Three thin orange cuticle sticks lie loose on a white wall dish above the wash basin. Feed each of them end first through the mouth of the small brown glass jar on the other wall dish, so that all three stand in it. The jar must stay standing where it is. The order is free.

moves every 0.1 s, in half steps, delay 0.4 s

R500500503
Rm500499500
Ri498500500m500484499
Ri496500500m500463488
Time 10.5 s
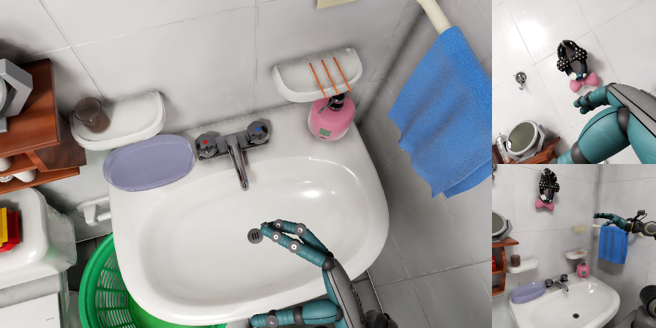C568 R509610260402511516512467594080t513490603i518589604m503590605e597654176

Ri496500500m501453468
Ri497500500m502464463
Rm501483472
hold
Rm500498494
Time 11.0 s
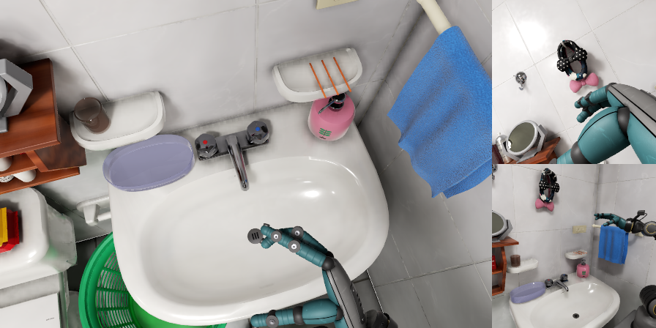C568 R509610260402511516512467594069t513490603i515589604m504554593e597654176

Rm500500496
R504502515499504498500t500506501i500495501
R511506535496510495500t500509500i499490498e494488505
R523512562492516491500t500512495i500488494e489476512
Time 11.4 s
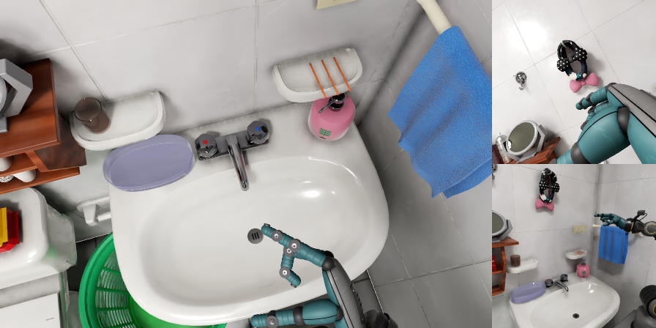C568 R509610260402511516512467594060t513489603i513589604m505537565e597654176

R531516584488522489500t500513488i500487486e485466520
R539520606486528486500t500511487i500489488e478456526
R543524623483534483500t500511491i500490493e469444531
R549528636482538479500t501511496i501489499e456436537
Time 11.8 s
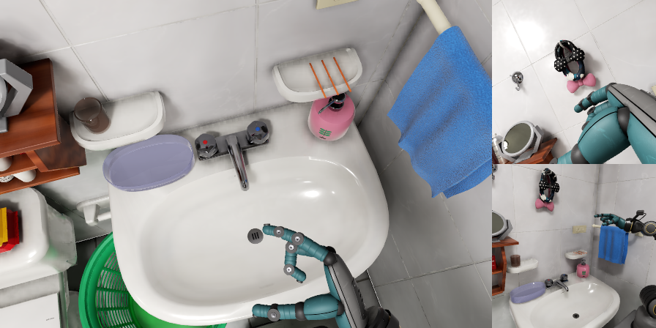C568 R511611264403513519514468594046t513499603i513578603m505537563e596653177

R553532644481542477500t501510498i502488500e440426537
R554544645481546477500t501511499i501490500e423422533
R556556641479548475500e406420531
R554574633478550474500i500497500
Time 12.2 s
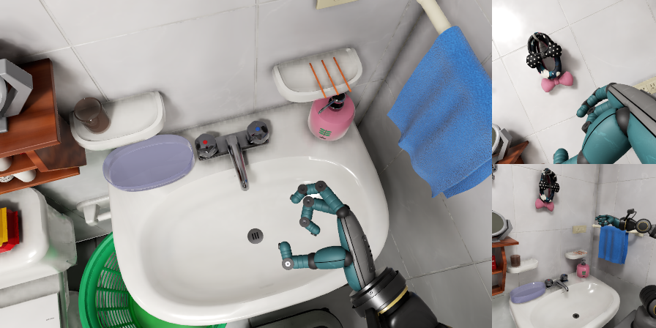C568 R517615281408523533527474593025t513513591i513564592m505537563e592645182

R553588623478552474500t500501500
R552602615477552472500t500498499i501494498m500500499
R551612608477552472500t500498500i500499500m501500500
R550618607477552472500t500501499i500498499
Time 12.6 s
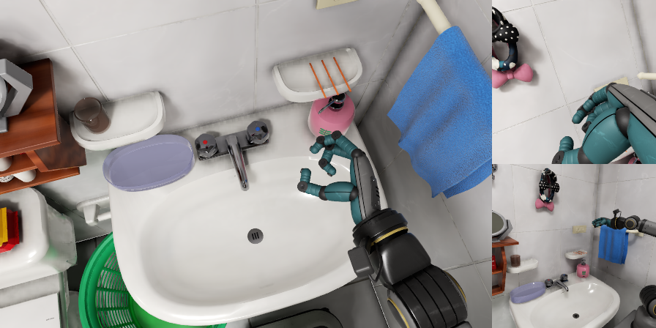C568 R525621301420537548543479588010t514523590i514555592m505537562e584636186

R550622607475552474500t501508498i501494497m500500499
R550622607475552474500t501502500i500501500m500500501
R550622607475552474500t500501501
R549620605477552472500m500500501
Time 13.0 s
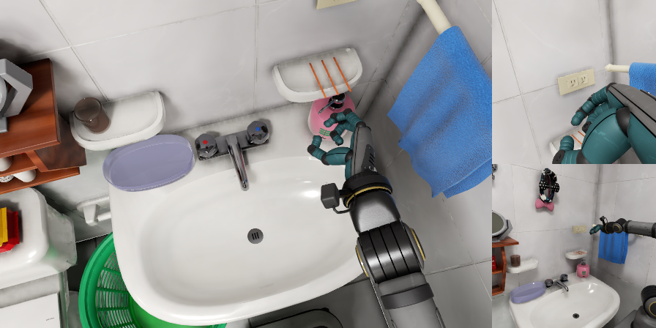C568 R534639320445555562564481574009t514522590i515552591m506537562e560624194

R545616603477552472500t500499501
R537608600480552473500e423552645
R529598593481548474500
R520586583484542477500
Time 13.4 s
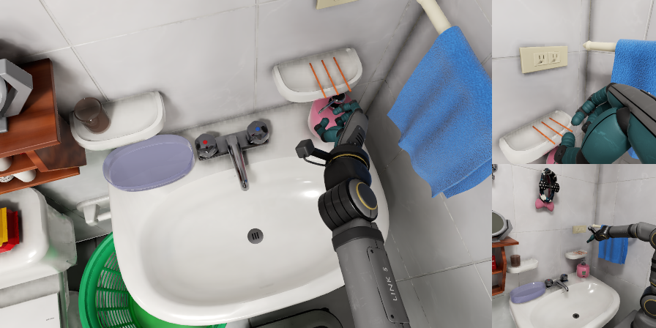C568 R541656335468569565578480559006t515526590i515552591m505537563e548623207

R511572569486536480500
R505552550488526486500
R502532530492516491500
hold
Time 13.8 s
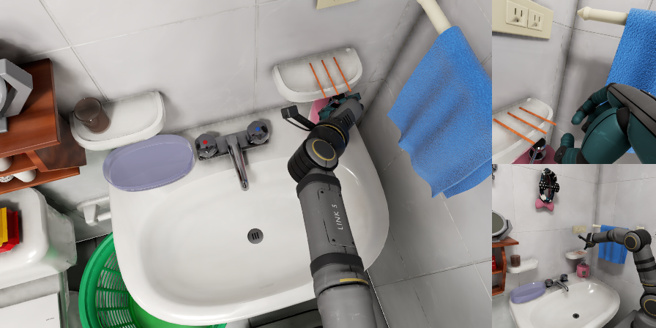C568 R549675352498579561589473537007t515525591i515553591m505537563e535632235

R501504504
hold
hold
R501502502
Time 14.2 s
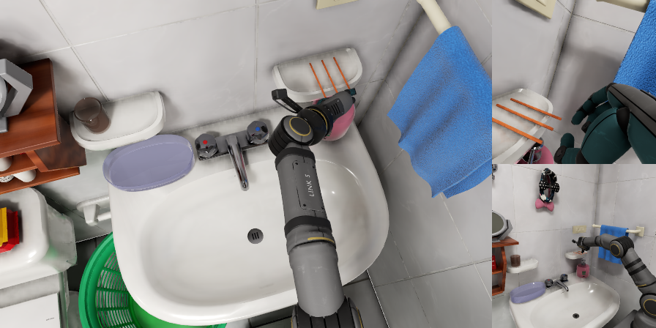C568 R550682358510582556591469529007t515525591i515553591m505537563e531640245

R499514514
R496530527
R495542538
R493546542
R494540536501498502500
R496532529
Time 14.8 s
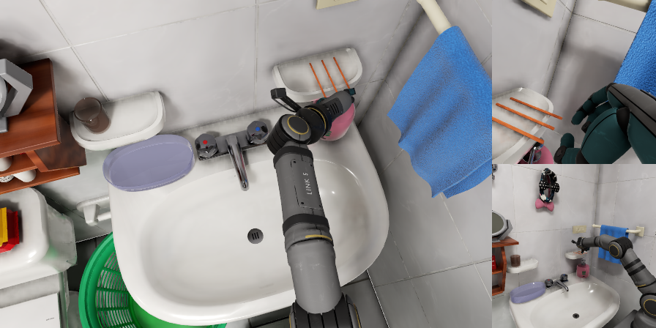C568 R550682358511582556591469528007t515525591i515553591m505537563e530641245

R498520520
hold
hold
hold
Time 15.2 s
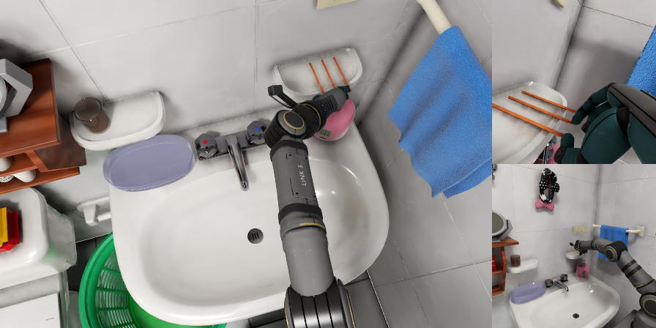C568 R549689365510582556591469529007t515525591i515553591m505537563e530648252

hold
Rt500503500i500498500
Rt500505500i500496501
R502500499t500505500
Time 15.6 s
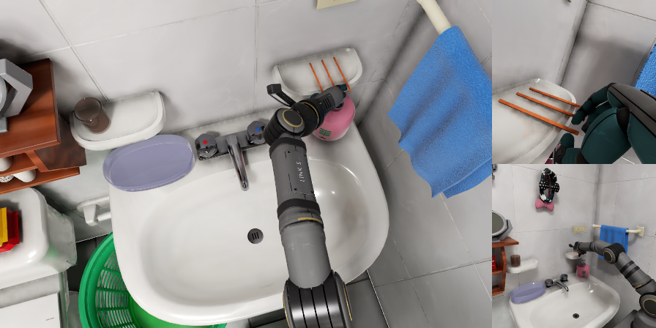C568 R548691367510582556591470529007t515525591i515553591m505537563e530650253

Ri501495500
Rt500502500i501494500
Rt500502500i501494500
Rt500503500i501495500
Rt500499499i500499499
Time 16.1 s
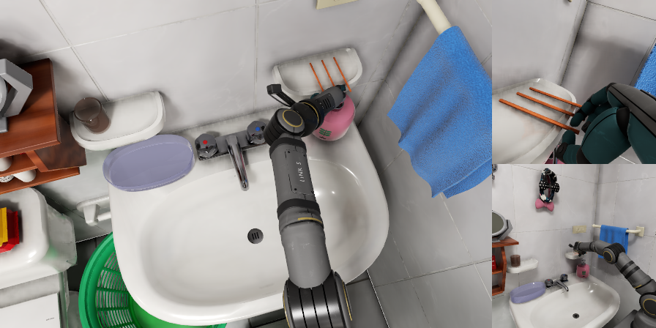C568 R548691366510582556591470529001t515529591i515550592m505537563e530650253

Rt500502498i500497498m500500498
Rm500500497
R500498500t500503498
R502488499m500500497
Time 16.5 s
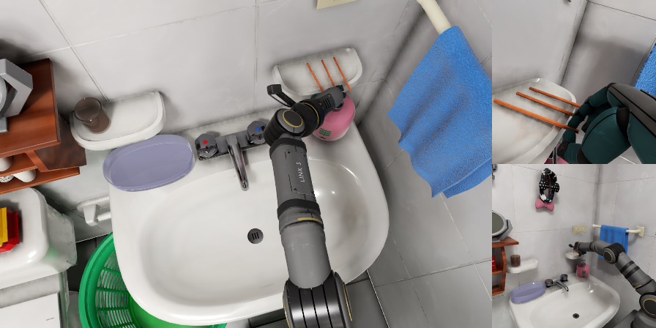C568 R548691366510582556591470529000t515531591i516545593m505537563e529650253

R502476496m500500497
R500460487t501503499i501497498
R498448478m500500498
R493444467
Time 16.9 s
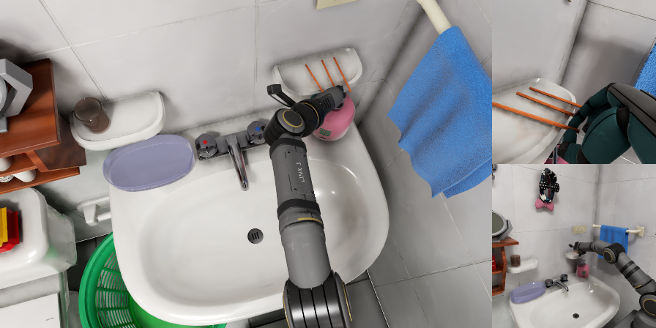C568 R548691366510582556591469529000t515531590i516544592m505537560e530650253

R494448461
R494464468
hold
hold
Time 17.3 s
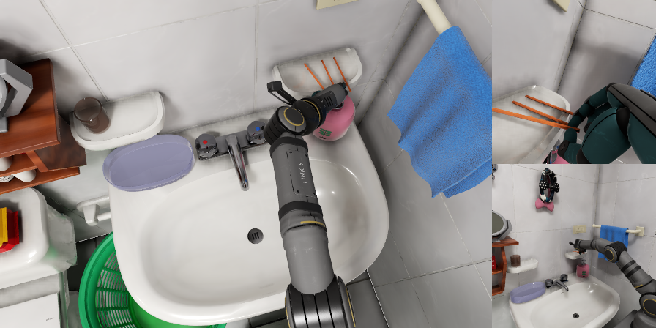C568 R548684364510582556591470529000t515531590i516544591m506537557e530646250

hold
hold
R486488486502492490500
R469478469505480481500
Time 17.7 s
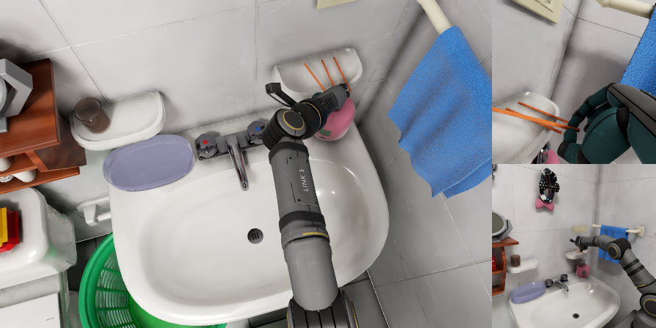C568 R547680360510582556591469529000t515531590i516544591m506537557e530642246

R446466448507466471500
R432460437509458464500
R413458443509452458500
R396460454511450457500
R382460471511448454500
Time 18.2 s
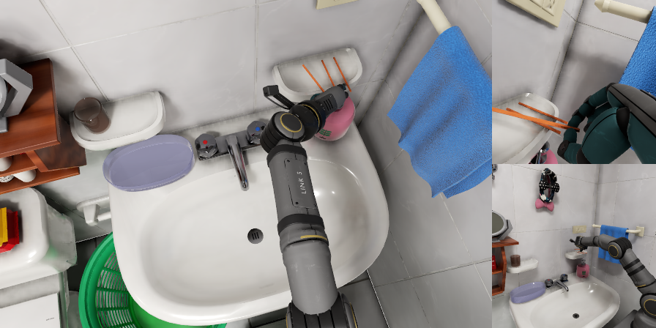C568 R545679358511581557589466532000t515531590i516544591m506537557e529640244

R374460480511446454500
R371460486511446454500
R370460488511446454500
R369460490511448454500
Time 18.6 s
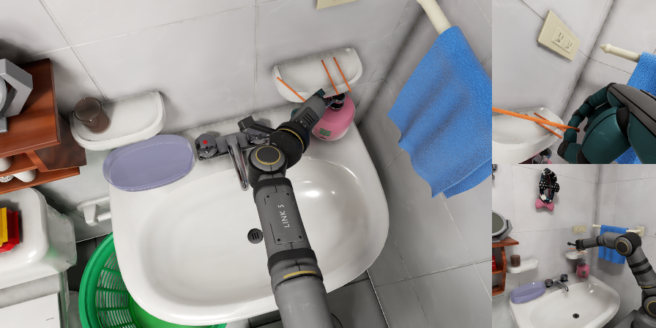C568 R531671349513575565567445550000t515531590i516544591m506537557e527631229

R369460490511448454500
R369458490511446454500
R370458491513446453500
R370458491513446453500
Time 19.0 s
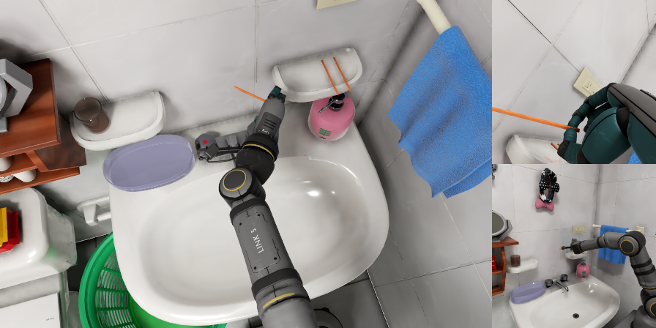C568 R511665347511568573534429561000t515531590i516544591m506537557e526630225

R370460491514446454500
R372460490512446456500
R372460490511446454500
R371460493511446454500
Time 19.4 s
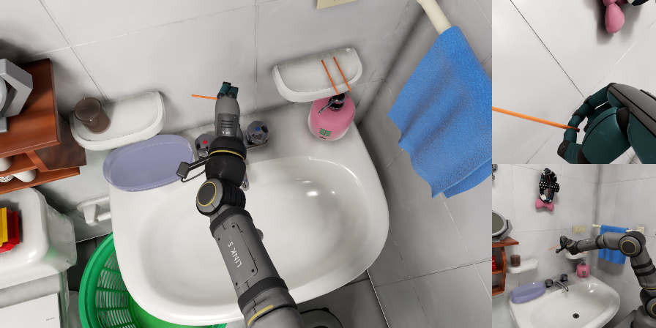C568 R490658346505561579498421561000t515531590i516544591m506537557e524630224

R372462497511448454500
R373474507511448457500
R380486519509452458500
R398496528509458464500
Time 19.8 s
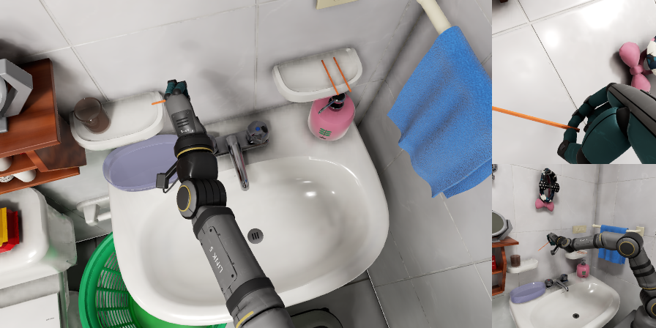C568 R470652344497555583462422550000t515531590i516544591m506537557e522632226

R419502531508466472500
R450502524506478482500
hold
hold
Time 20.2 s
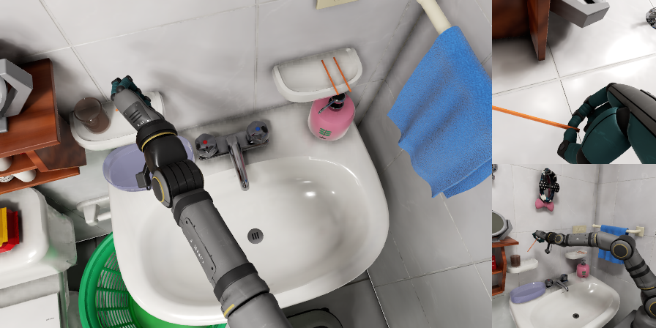C568 R449648345487553584433433531000t515531590i516544591m506537557e519639236

R500498503
hold
hold
R487516500504496502500
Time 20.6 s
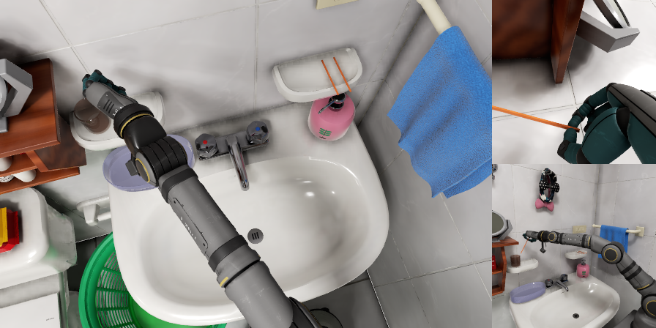C568 R440649348482552584423440521000t515531590i516544591m506537557e518645243

R473534502507496502500
R461556504508494501500
R459566503507496499500
R461570504e491538526
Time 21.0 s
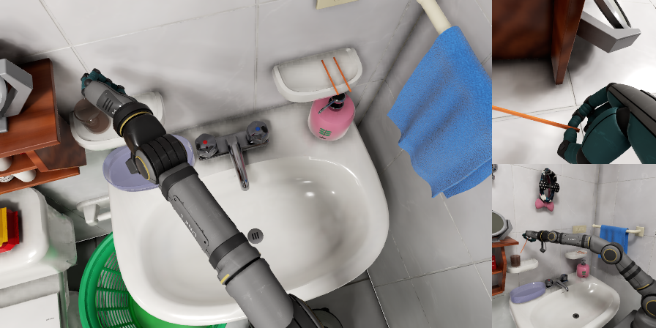C568 R440648349482552584423440520000t515531590i516544591m506537557e518645244

R464568501
R473558502503500500500
R478546502
R488528502
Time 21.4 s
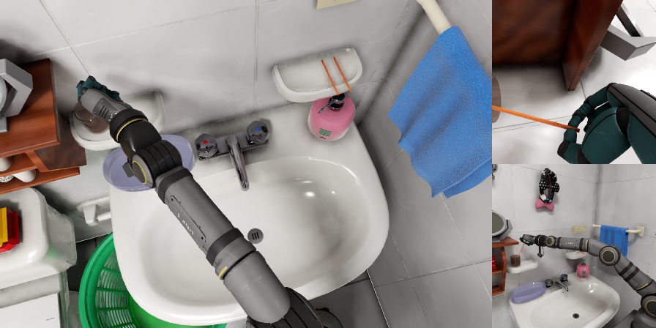C568 R434656349480548585422439516000t515531590i516544591m506537557e517650247

hold
hold
hold
hold
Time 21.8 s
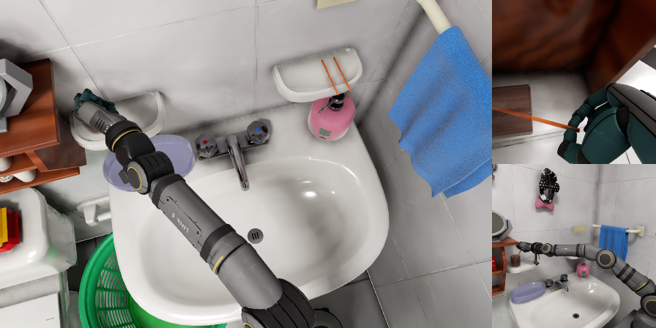C568 R430666349480547586422439515000t515531590i516544591m506537557e515655250

hold
hold
hold
hold
hold
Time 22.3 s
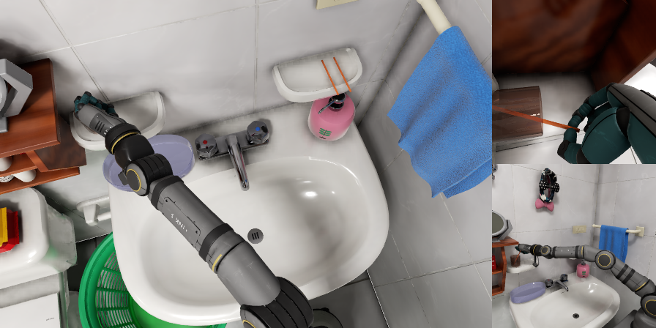C568 R429667349480547586422439515000t515531590i516544591m506537557e515655250

Rt501501500i500498499
Rt501500500i500499500
Rt500499500i500501500
Rt500498500i500502500
Rt500498500i500503500
Rt500497500i500503500
Rt499495501i499508500m500500502
Rt500497500m500500504
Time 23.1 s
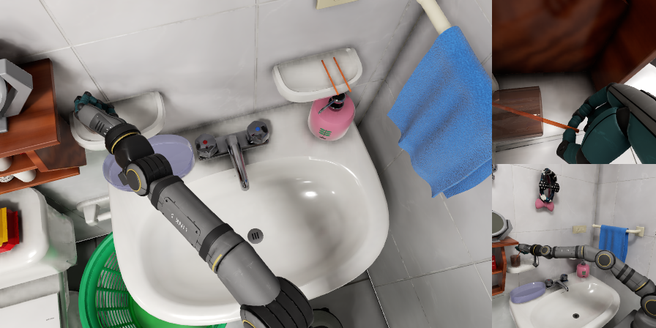C568 R429667349480547586422439515000t515530590i516545592m506537557e515655250

Rt500498500m500500504
Ri499502500m500500504
R507492499
R515482496
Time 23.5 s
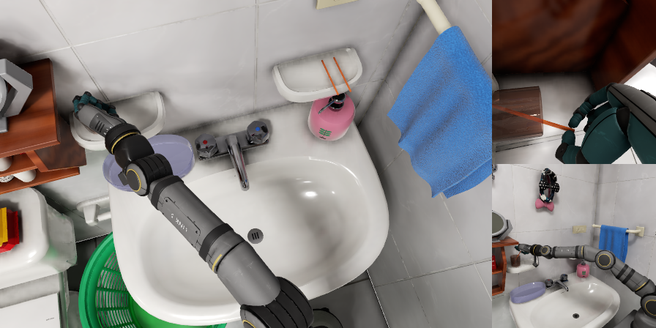C568 R429667349480547586422439515003t515527590i516549592m506537557e515655250

R525468489498502501500
R539456481498504504500
R556450467496512511500e547430466
R575450450494524524500
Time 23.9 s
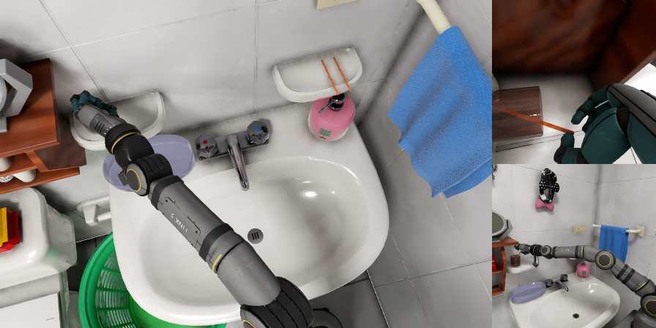C568 R429667349480547586422439515007t515525590i515554592m506536562e516654250

R596458443491536533500
R614472446489544540500
R627492464486550543500
R639510488486552546500
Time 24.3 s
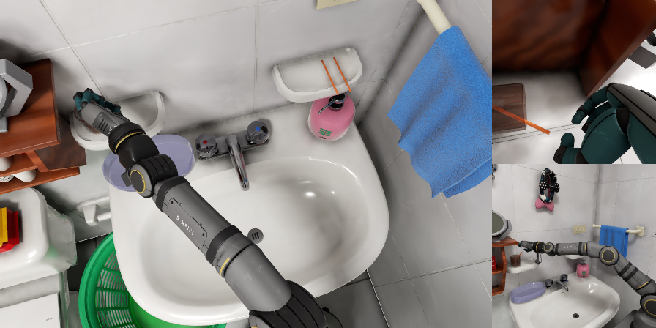C568 R435660346481547586425437518007t515525590i515554592m506536562e522645246

R644522507486554546500
R649528519487554547500
R650530523487554547500
R648532525487554547500
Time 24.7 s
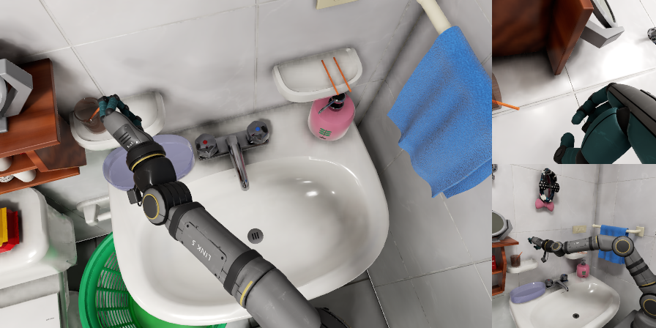C568 R452656338490549587445424536007t515525590i515554592m506536562e530634236

R648532525486554548500
R648532525486554548500
R648532525486552548500
R648532525487552547500
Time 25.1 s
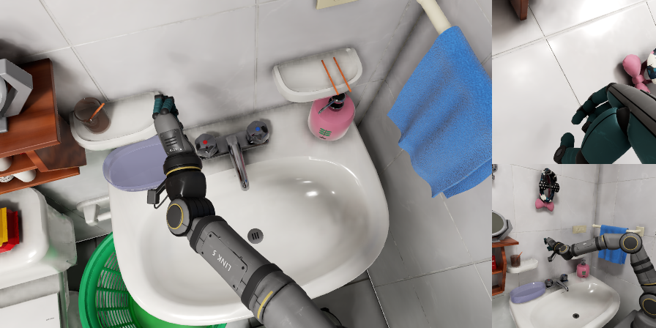C568 R475660341501554584478418553007t515525590i515554592m506536562e534631233

R648530525487552547500
R648530525487552547500
R648530525486552546500
R648530525486552546500
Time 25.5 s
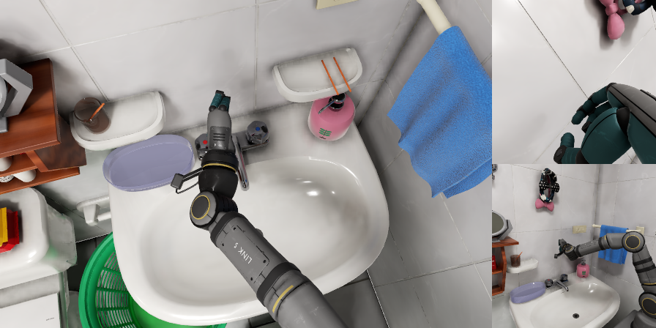C568 R495665344508560579510420559007t515525590i515554592m506536562e536630232

R647530526486552546500
R645532527487552547500
R636538538486550546500
R619542552488546542500
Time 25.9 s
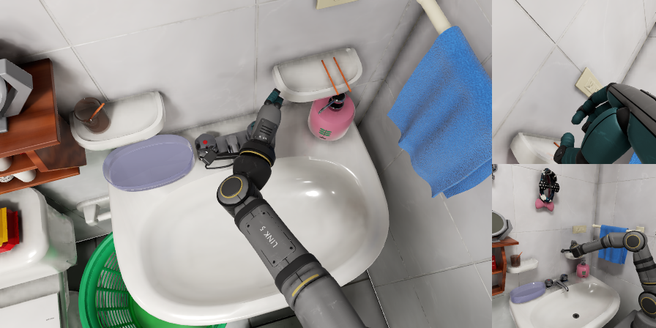C568 R518670347512568572546432557007t515525590i515554592m506536562e539630233

R595544561491540536500
R575542562493532529500
R552534550494524521500
R533522530
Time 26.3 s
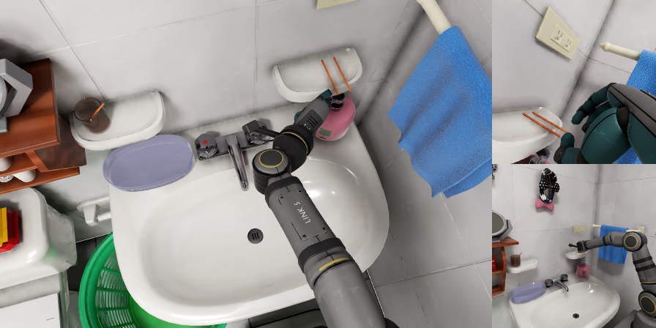C568 R542676352513577562578453542007t515525590i515554592m506536562e544634240

R514510514
hold
hold
hold
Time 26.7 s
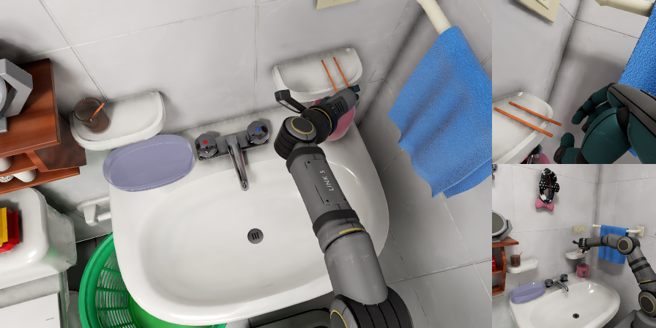C568 R553682360511581557589467530007t515525590i515554592m506536562e545641248

hold
hold
hold
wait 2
R499512511
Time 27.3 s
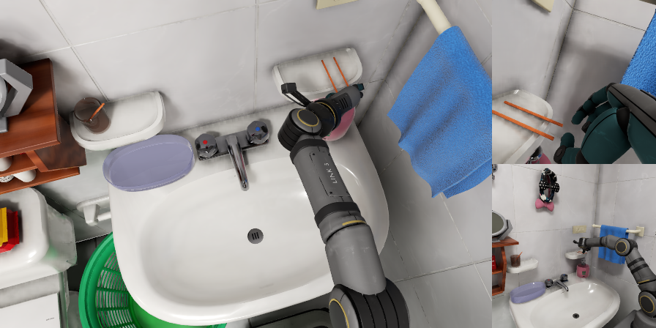C568 R555683362511582556591469528007t515525590i515554592m506536562e545643250

R501524523
R502536530
R504538533501498502500
R503534529
R502526524
R500518516
R501510507500500500500
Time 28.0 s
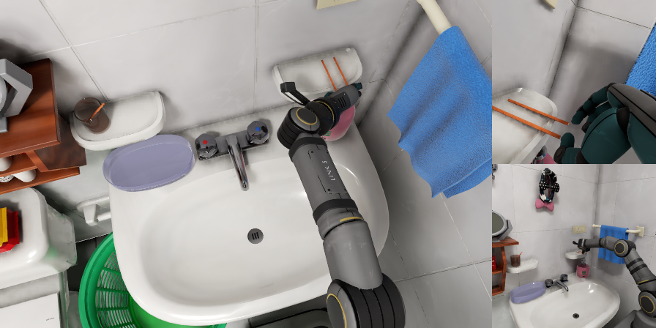C568 R555686364511582556591469528007t515525590i515554592m506536562e545646253

hold
hold
hold
Rt499502500i500497500
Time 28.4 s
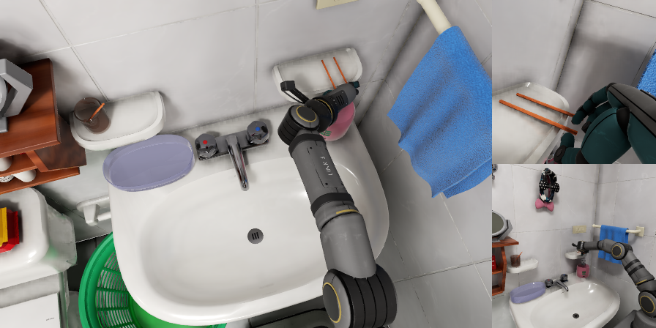C568 R555691368510582556591470529007t515525590i515554592m506536562e545650256

Rt500505500i501495500
Ri501495500
Rt500503500i501495500
Rt500502500i501495500
Ri500495500
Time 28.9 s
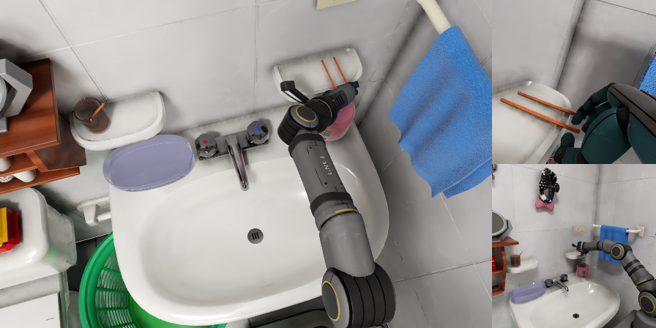C568 R555691368510582556591469529006t515526590i515553592m506536562e544650257

Rt500502500i500495499
Rt500498500i500499499
Rt500501499i500498498m500500499
Rt500502498m500500497
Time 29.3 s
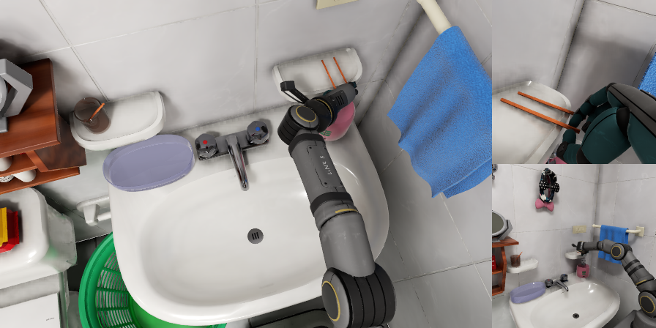C568 R555691368510582556591469529000t515530590i516546592m506537562e544650257

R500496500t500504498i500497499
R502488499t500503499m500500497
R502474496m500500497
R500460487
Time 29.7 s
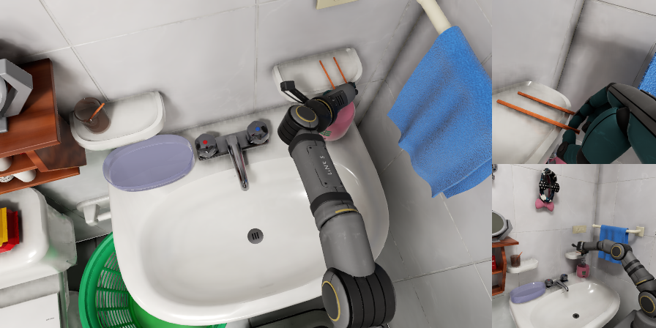C568 R555691368510582556591469529000t515530590i516545591m506537562e544650257

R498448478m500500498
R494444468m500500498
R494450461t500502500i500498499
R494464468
